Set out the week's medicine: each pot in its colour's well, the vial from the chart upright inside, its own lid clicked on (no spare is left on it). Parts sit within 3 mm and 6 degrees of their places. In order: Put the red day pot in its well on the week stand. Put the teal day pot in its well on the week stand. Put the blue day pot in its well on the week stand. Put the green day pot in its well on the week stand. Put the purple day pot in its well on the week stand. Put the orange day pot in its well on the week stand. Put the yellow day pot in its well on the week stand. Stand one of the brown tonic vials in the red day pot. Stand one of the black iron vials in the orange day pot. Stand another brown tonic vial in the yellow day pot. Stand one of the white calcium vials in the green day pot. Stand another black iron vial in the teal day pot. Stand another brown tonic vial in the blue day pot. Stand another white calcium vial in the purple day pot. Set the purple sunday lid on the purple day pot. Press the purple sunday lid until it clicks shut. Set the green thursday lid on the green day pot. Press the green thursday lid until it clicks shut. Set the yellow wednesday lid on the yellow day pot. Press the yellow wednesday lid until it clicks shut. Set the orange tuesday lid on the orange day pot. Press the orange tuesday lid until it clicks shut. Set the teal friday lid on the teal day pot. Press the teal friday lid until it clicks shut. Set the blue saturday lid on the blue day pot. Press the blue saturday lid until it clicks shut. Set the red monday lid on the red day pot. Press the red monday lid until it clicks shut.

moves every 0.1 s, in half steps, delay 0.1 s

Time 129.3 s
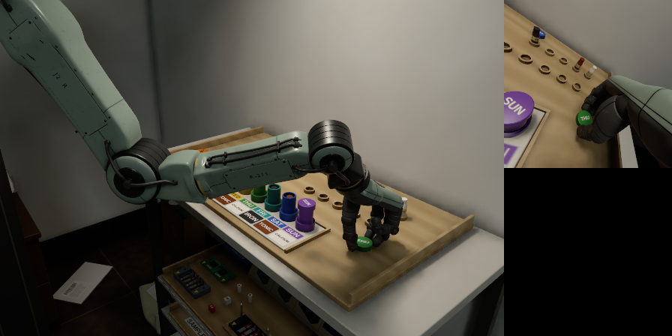C525 R558625429500600500588500547032t519528649i531580650m508579650r487549580e451586426

R488444511t501513498i499494499m500497498r500500497
R474426522t501515497i499493498m500495498r500500496
R456428541
R439442557r500500497
R429460567r500500497
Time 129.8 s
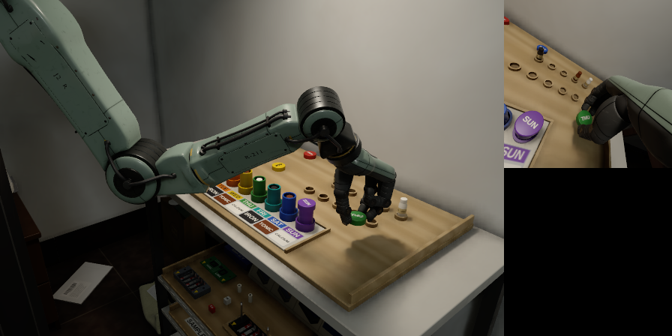C525 R552611434501600500588499547030t519530649i531579650m508579650r487549576e449587427

R424476571r500500497
R422488573t502513497r500501497
R420496574
R420500574r500501497
R420502574
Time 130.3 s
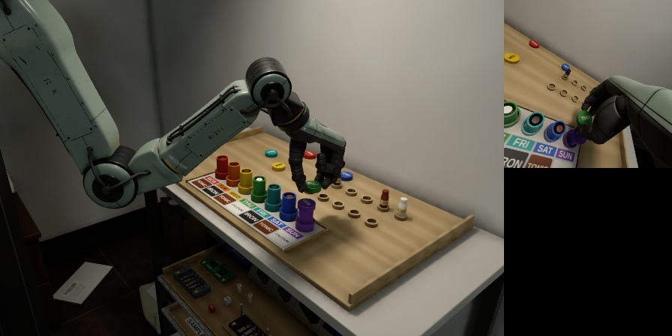C525 R534604451501600500588499547030t519530649i531579650m508579650r487549571e434594435

R422504573r500501497
R426508570
R437510557
R454510541
R471512527
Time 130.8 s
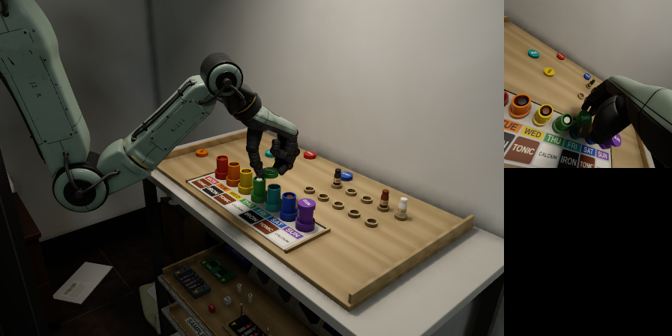C525 R511605471501600499589500547030t519530649i531580650m508579650r486551568e417598438

R485512514
R493508506
R497504503
R498502502
hold
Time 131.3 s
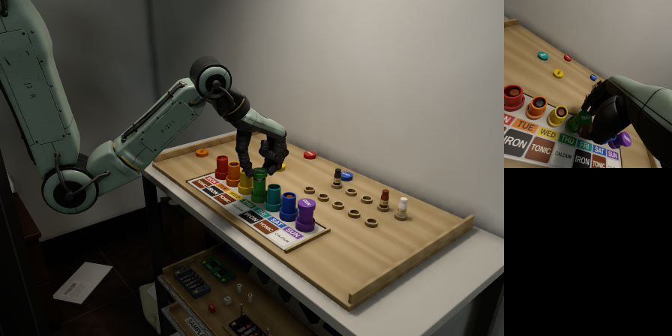C525 R506608475500600500588500547030t519530649i531580650m508579650r486551568e413598438

R502500500
hold
R500502500
R500506500
R500510498
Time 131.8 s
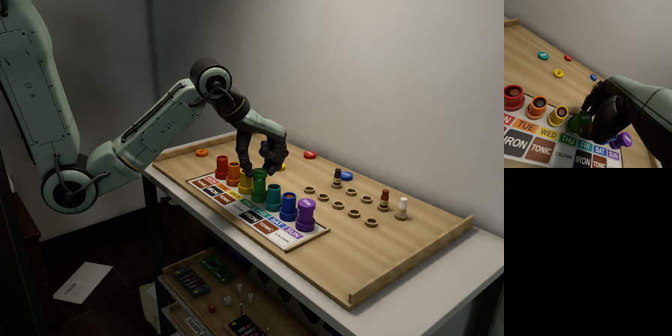C525 R506608476500600500588500547030t519530649i531580650m508579650r486551568e413598438

R500514498
R500518500
R500512500
hold
hold
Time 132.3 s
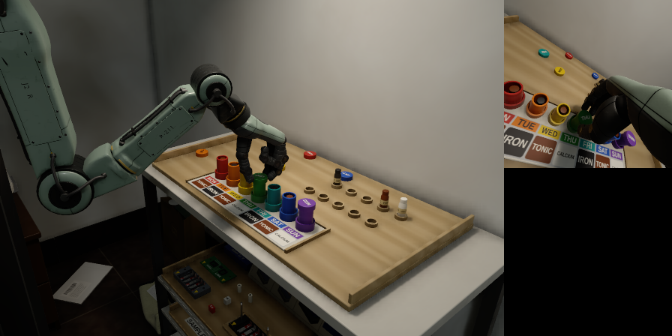C525 R506611475500600500588500547030t519530649i531580650m508579650r486551568e411598437

Rt502509498i499494499r500501500
R500500500t501503500i500498500m500498500
Rt499500500i500501500m500501500r500499500
R500500500t499500500r500499500
R500498500t500500499i500501500m500501500
R500494500t500499500i500501500m500501500
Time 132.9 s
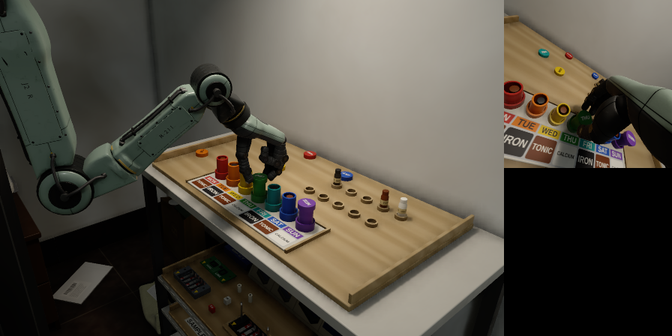C525 R506611475500600500588500547033t519529649i531581650m508581650r486550568e411598437

R502486502t500497500i500503500m500503500
R509478504t500493500i500507500m500508500r500499503
R532482513t500495500r500499506
R550492519t500498500i499504500r500500508
R541502517r500499507
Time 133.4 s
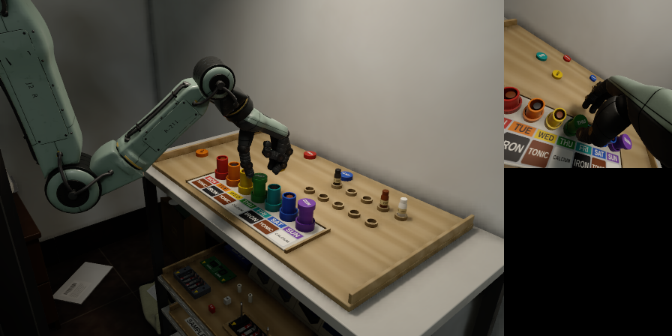C525 R509608477500600500588500547046t519523649i532587650m508588650r487549571e416598439

R523508509r500499505
R507520503r500499503
R500532500r500500502
R498532498
hold
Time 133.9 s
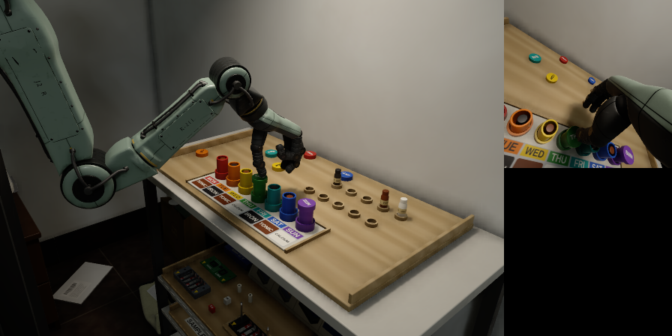C525 R515609479500600500588500547047t519523648i531589650m508589650r487548579e421597440

R502530500
R500530500
R498528498t500499501i500502500m500502500
R498516498t500498501
R500502500
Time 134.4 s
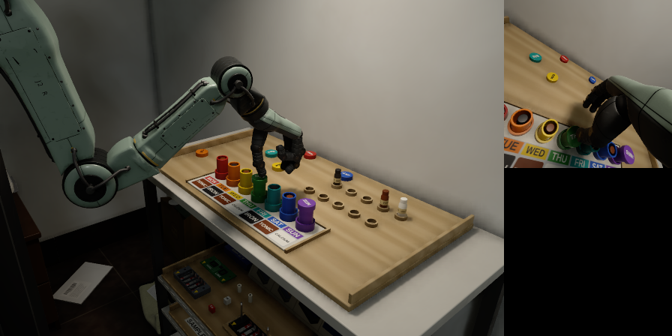C525 R515609479498600499588502547047t519523648i531589650m508590650r487549579e422597441

R501492506t500497501
R502486516
R504486544t501500500
R510492572t500501500
R514498589
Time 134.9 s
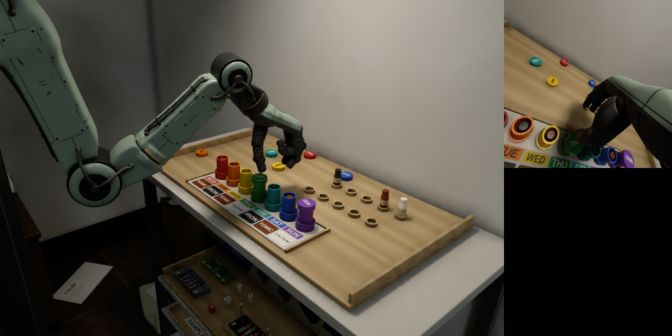C525 R516607484500600500588500547051t519520649i531591650m508591650r487549579e424596442

R516500595
R514504597
R514514595
R511532586
R510548572
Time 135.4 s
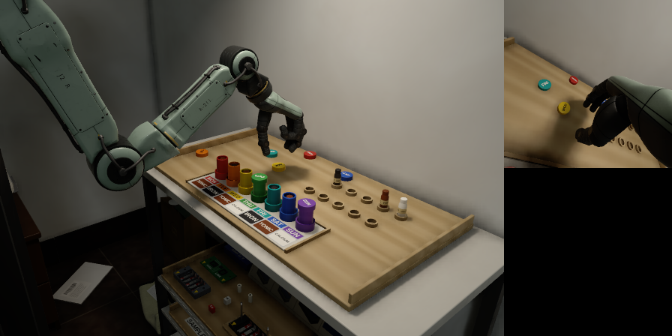C525 R519608510500600499588501547050t519521649i531591650m508591650r487549579e431593453

R506552546
R503546522
R501532506
R502520500
R500512500
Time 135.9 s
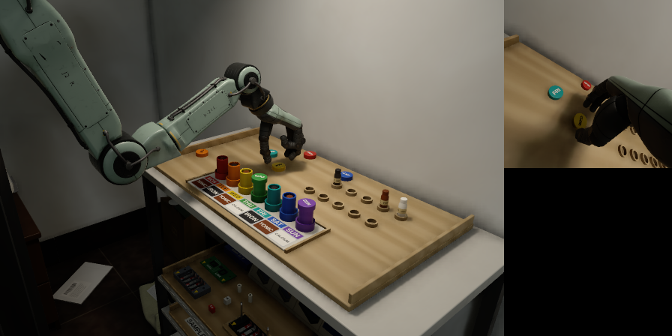C525 R521619522500600499588501547050t519521649i531591650m508591650r487549579e431592456

R500508500
hold
hold
hold
R500510500t500504500i500496500m500496500
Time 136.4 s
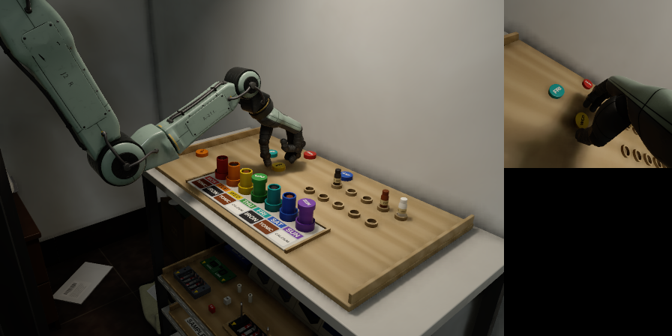C525 R521622522500600500588500547050t519521649i531591650m508591650r487549579e430593455

R500518500t500506500i500494500m500495500
R498520498t500506500i500494500m500495500
R500516498t500505500i500494500m500495500
R500508500t500505500i500494500m500495500
R500504500t500506500i500494500m500495500
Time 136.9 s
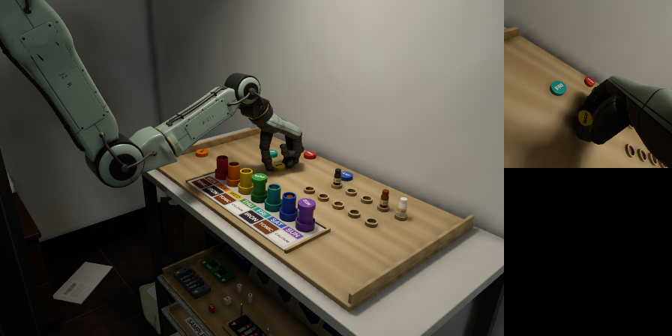C525 R521625522500600500588500547038t520527649i531583650m508585650r487549579e429593455

Rt500507500i500494500m500495500
Rt500502499i500499499m500495500
R500492500i500500499m500498500
R500476498t500510498i500495499m500499499
R496446491t501514497i499493499m500497498r500500497
